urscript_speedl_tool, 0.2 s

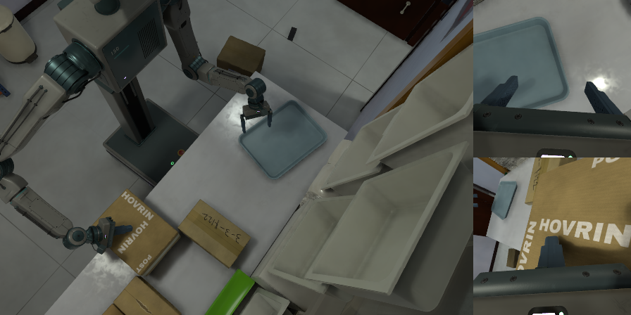R -342 1435 208, 76 59 27, -21 61 -76, 0. L 185 1419 668, 12 90 -42, -96 0 -29, 110. Camera 1614, 6 94 34, 100 -7 0

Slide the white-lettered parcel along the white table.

speedl(in_tool([-0.042, -0.016, -0.021, 0.00, 0.01, -0.01]), a=5) # right
rq_move(254) # right
speedl(in_tool([0.000, 0.000, 0.000, 0.00, 0.00, 0.00]), a=5) # left
rq_move(0) # left
